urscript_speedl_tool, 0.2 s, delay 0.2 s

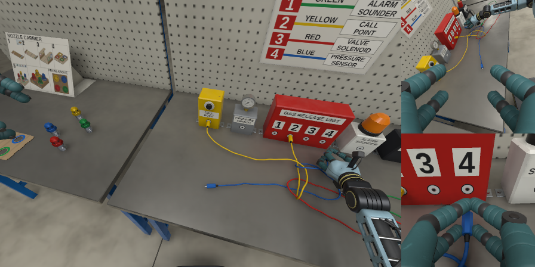R 488 534 368, 23 36 90, 97 1 -25, 0, tips 19 -2 131, 19 8 132, -19 11 130, -19 -14 130. L -307 177 209, 87 46 18, 0 36 -93, 51, tips 19 33 131, 19 -33 131, -19 -33 131, -19 33 131. Base. Head 0 48. Camera 1456, 0 74 67, 100 0 0

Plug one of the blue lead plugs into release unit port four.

speedl(in_tool([0.000, 0.000, 0.000, 0.00, 0.00, 0.00]), a=5) # right
rq_move(255) # right
set_thumb([0.000, 0.000, 0.000]) # right
set_index([0.000, 0.000, 0.000]) # right
set_middle([0.000, 0.000, 0.000]) # right
set_ring([0.000, 0.000, 0.000]) # right
speedl(in_tool([0.000, 0.000, 0.000, 0.00, 0.00, 0.00]), a=5) # left
rq_move(139) # left
set_thumb([0.000, 0.000, 0.000]) # left
set_index([0.000, 0.000, 0.000]) # left
set_middle([0.000, 0.000, 0.000]) # left
set_ring([0.000, 0.000, 0.000]) # left
set_base([0.000, 0.000, 0.00])
set_head([0.00, 0.00])
